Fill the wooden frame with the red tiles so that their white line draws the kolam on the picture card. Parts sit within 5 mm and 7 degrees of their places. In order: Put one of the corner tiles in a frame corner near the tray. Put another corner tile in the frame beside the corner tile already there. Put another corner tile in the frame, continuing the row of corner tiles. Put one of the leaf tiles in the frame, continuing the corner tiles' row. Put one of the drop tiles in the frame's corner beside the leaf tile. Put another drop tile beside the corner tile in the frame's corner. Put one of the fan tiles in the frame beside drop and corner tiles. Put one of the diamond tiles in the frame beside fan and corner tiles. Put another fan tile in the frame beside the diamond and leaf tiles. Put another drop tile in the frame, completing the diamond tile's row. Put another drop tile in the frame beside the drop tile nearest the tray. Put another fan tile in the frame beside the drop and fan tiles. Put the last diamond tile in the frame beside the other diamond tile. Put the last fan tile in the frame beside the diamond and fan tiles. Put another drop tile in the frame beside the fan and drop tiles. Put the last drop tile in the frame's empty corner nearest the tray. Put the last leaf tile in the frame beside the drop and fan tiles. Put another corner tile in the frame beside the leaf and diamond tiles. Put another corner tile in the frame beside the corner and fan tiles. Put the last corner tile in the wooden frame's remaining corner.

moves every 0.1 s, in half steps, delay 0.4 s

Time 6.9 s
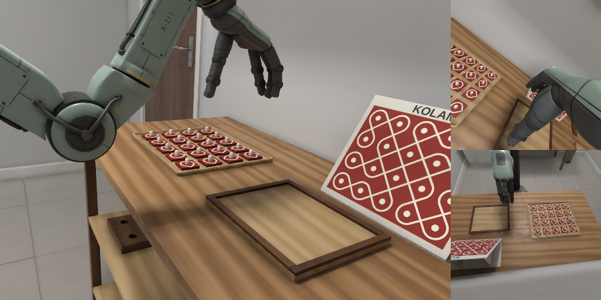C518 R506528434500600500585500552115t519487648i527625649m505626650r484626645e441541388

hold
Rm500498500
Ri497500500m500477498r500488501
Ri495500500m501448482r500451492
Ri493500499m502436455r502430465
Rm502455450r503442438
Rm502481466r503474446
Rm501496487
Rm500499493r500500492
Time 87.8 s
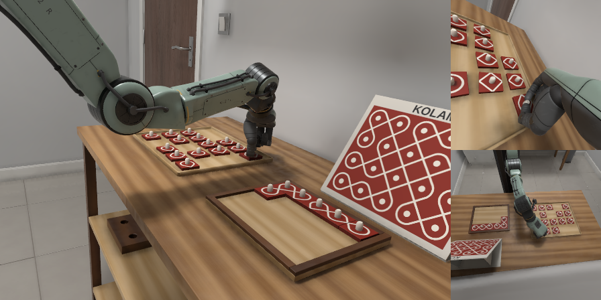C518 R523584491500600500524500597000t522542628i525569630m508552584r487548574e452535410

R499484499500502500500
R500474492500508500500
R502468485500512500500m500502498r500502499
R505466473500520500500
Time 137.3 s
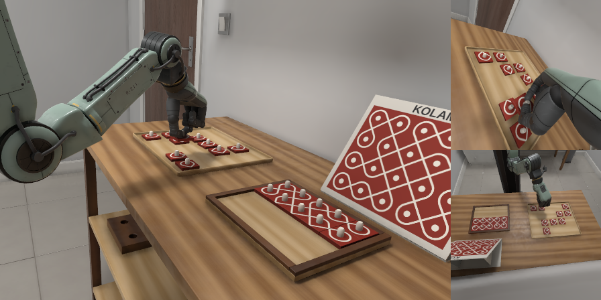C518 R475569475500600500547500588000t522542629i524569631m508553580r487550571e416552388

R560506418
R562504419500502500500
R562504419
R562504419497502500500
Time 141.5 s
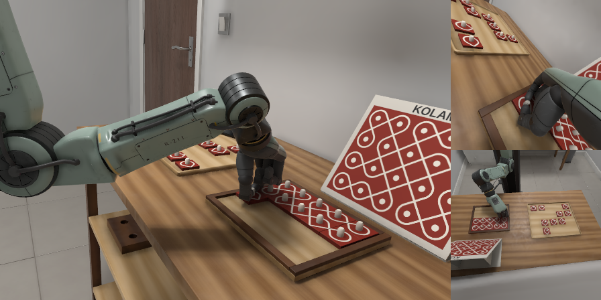C518 R518582420502600503549496587004t522539628i524572630m508553581r487551572e425552377

R500478503t501503499i501496499m500500505r500499504
R497466508499498501500t500506498i501494498m500500497r500500497
R492464527499496501500t500502500i500501500m500500501r500500501
R483468553499494501500i499503501
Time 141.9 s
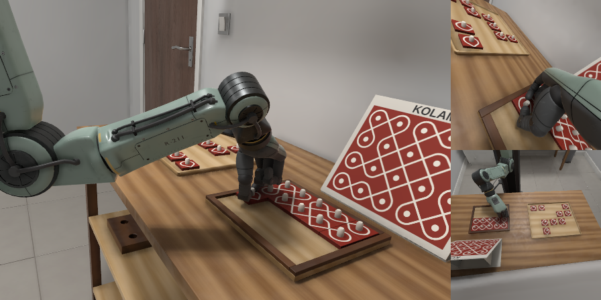C518 R518582420502600503549496587009t522536628i524575630m508552586r487549576e425552377

R477472575497492500500
R472480591499490501500
R467488598499490501500
R467494600499490501500
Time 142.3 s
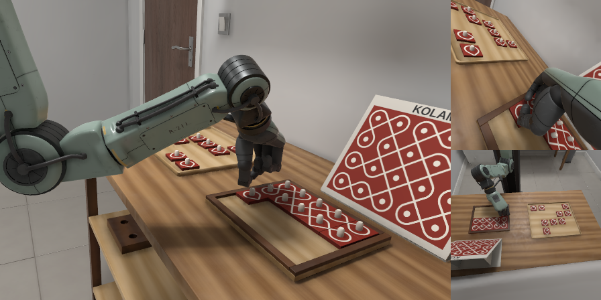C518 R517575424501600502547497588003t523540628i524572630m508552588r487548578e428551378

R467496600500490500500
R466498599500490500500
R464498600501490501500
R464498600501492501500
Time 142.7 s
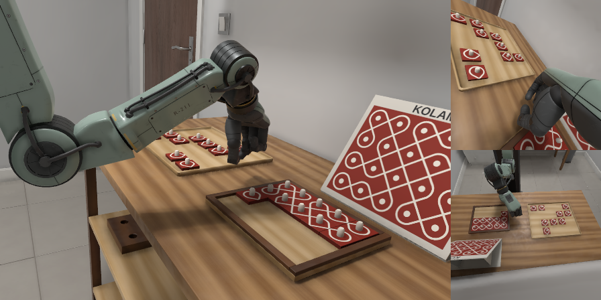C518 R510571444501600500541500591005t523539628i524574630m508552589r487549580e430550384

R466500599501492499500
R466500599501490499500
R466500599503490500500
R466498599503490500500
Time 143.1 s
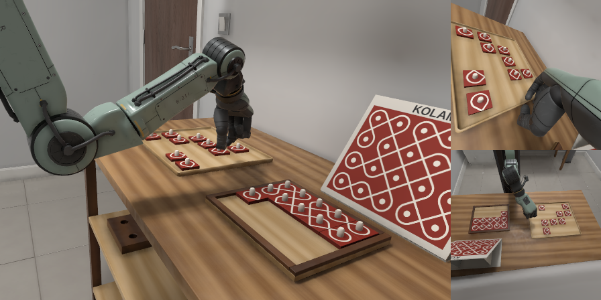C518 R502571466500600499534501594005t523539628i524574630m508552589r487549580e432549392

R466500599503490500500
R466502599503492500500
R467506600503492500500
R467510600501490499500
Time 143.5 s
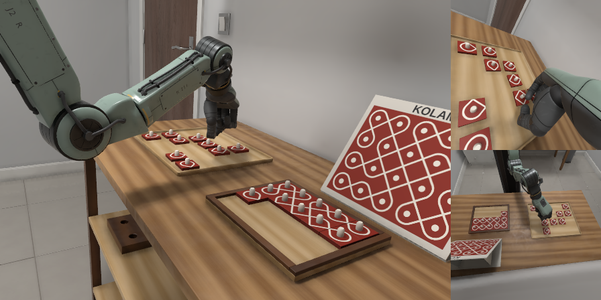C518 R495571488500600499527501596005t523539628i524574630m508552589r487549580e434546402

R471516589501490499500
R477522573503492500500
R484524550503494500500
R490522528
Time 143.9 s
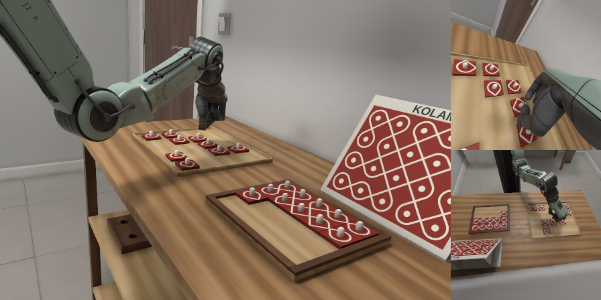C518 R487572510500600499520501598005t523539628i524574630m508552589r487549580e436541414

R498518513
R501510504
R500506500
hold
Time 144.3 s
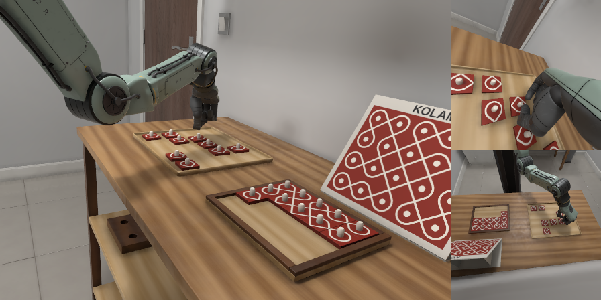C518 R482576525500600499514501599005t523539628i524574630m508552589r487549580e436535424

hold
hold
hold
hold
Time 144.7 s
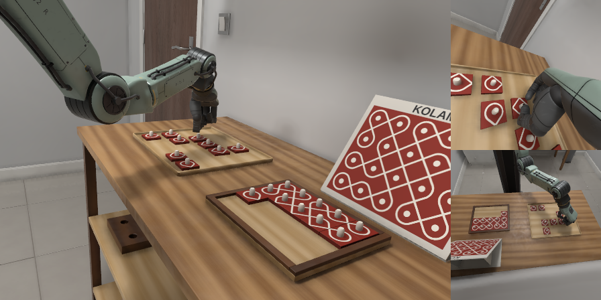C518 R482579526500600500514500599005t523539628i524574630m508552589r487549580e436535424

R503508500
R503516500
R501520501
R500520500
R500516500
R500510500
